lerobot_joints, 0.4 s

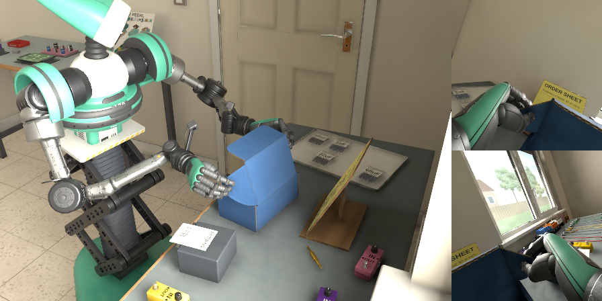R joints 36 15 -49 106 -48 -71 128, 616 -39 953, 88 33 -33, 44 -82 36, 0, tips 15 41 122, 20 54 126, 4 54 124, -12 57 121, -28 51 109. L joints 31 49 -38 115 -30 -54 141, 626 222 960, 87 -39 -31, -49 -80 -35, 0, tips 17 -38 123, 25 -50 125, 4 -50 123, -12 -57 121, -28 -49 109. Torso joints 212. Base. Camera 1227 -772 1598, -56 66 -49, 78 63 -4
{"right_j1.pos": 36.0, "right_j2.pos": 15.4, "right_j3.pos": -49.1, "right_j4.pos": 105.6, "right_j5.pos": -48.0, "right_j6.pos": -71.0, "right_j7.pos": 128.2, "right_grip.pos": 0, "right_thumb_x.pos": 15.4, "right_thumb_y.pos": 41.3, "right_thumb_z.pos": 122.4, "right_index_x.pos": 20.5, "right_index_y.pos": 53.8, "right_index_z.pos": 125.5, "right_middle_x.pos": 3.5, "right_middle_y.pos": 53.9, "right_middle_z.pos": 123.8, "right_ring_x.pos": -11.8, "right_ring_y.pos": 56.6, "right_ring_z.pos": 120.6, "right_little_x.pos": -27.6, "right_little_y.pos": 51.4, "right_little_z.pos": 109.4, "left_j1.pos": 30.6, "left_j2.pos": 49.5, "left_j3.pos": -37.6, "left_j4.pos": 115.5, "left_j5.pos": -29.7, "left_j6.pos": -54.2, "left_j7.pos": 141.2, "left_grip.pos": 0, "left_thumb_x.pos": 16.8, "left_thumb_y.pos": -37.9, "left_thumb_z.pos": 123.0, "left_index_x.pos": 24.8, "left_index_y.pos": -50.3, "left_index_z.pos": 125.4, "left_middle_x.pos": 3.5, "left_middle_y.pos": -50.4, "left_middle_z.pos": 123.5, "left_ring_x.pos": -11.9, "left_ring_y.pos": -57.0, "left_ring_z.pos": 120.5, "left_little_x.pos": -27.8, "left_little_y.pos": -49.3, "left_little_z.pos": 109.4, "t1.pos": 212.4, "forward.pos": 0.0, "left.pos": 0.0, "turn_left.pos": 0.0}

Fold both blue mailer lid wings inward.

{"right_j1.pos": 37.4, "right_j2.pos": 9.8, "right_j3.pos": -52.1, "right_j4.pos": 101.5, "right_j5.pos": -52.5, "right_j6.pos": -75.9, "right_j7.pos": 129.8, "right_grip.pos": 0, "right_thumb_x.pos": 16.2, "right_thumb_y.pos": 58.0, "right_thumb_z.pos": 115.0, "right_index_x.pos": 19.8, "right_index_y.pos": 37.0, "right_index_z.pos": 118.3, "right_middle_x.pos": 4.0, "right_middle_y.pos": 50.6, "right_middle_z.pos": 122.1, "right_ring_x.pos": -11.7, "right_ring_y.pos": 56.3, "right_ring_z.pos": 120.5, "right_little_x.pos": -27.6, "right_little_y.pos": 51.0, "right_little_z.pos": 109.4, "left_j1.pos": 32.2, "left_j2.pos": 44.4, "left_j3.pos": -40.7, "left_j4.pos": 116.2, "left_j5.pos": -32.6, "left_j6.pos": -61.3, "left_j7.pos": 139.1, "left_grip.pos": 0, "left_thumb_x.pos": 17.7, "left_thumb_y.pos": -56.8, "left_thumb_z.pos": 114.9, "left_index_x.pos": 19.2, "left_index_y.pos": -33.6, "left_index_z.pos": 117.9, "left_middle_x.pos": 4.5, "left_middle_y.pos": -47.9, "left_middle_z.pos": 122.8, "left_ring_x.pos": -12.1, "left_ring_y.pos": -56.5, "left_ring_z.pos": 120.3, "left_little_x.pos": -27.8, "left_little_y.pos": -49.2, "left_little_z.pos": 109.4, "t1.pos": 212.5, "forward.pos": 0.0, "left.pos": 0.0, "turn_left.pos": 0.0}
